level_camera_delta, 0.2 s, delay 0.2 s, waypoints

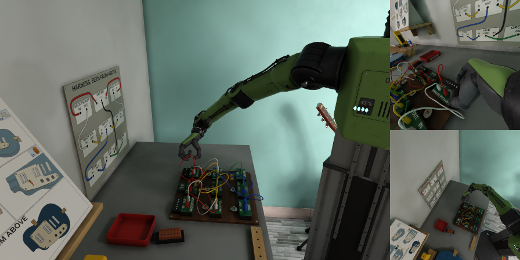R -24 554 977, 19 71 -68, -96 -1 -28, 9, tips 18 29 106, 18 64 108, 6 43 74, -10 40 66. Base. Camera 1412, -1 38 92, 100 2 0

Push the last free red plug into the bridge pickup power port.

R472467526499500500501t500500500i500500500m500500499r500500499 B500500500
